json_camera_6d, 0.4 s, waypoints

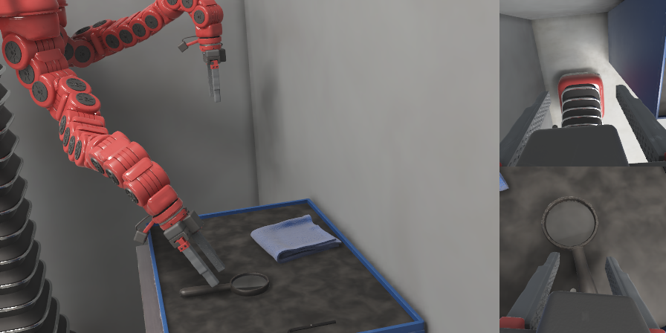R -70 220 1291, 59 79 16, -16 31 -94, 56. L -105 -214 1866, 7 95 30, 22 28 -93, 80. Camera 638, -7 -95 -30
{"right": {"position": [-0.070, 0.220, 1.291], "rotation": [0.794, -0.525, -0.307, -0.159, 0.308, -0.938], "gripper": 0.056}, "left": {"position": [-0.105, -0.214, 1.866], "rotation": [0.973, -0.133, 0.187, 0.218, 0.282, -0.934], "gripper": 0.080}}

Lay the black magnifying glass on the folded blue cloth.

{"right": {"position": [-0.062, 0.249, 1.301], "rotation": [0.793, -0.518, -0.320, -0.175, 0.311, -0.934], "gripper": 0.056}, "left": {"position": [-0.104, -0.213, 1.866], "rotation": [0.973, -0.134, 0.187, 0.218, 0.281, -0.935], "gripper": 0.080}}
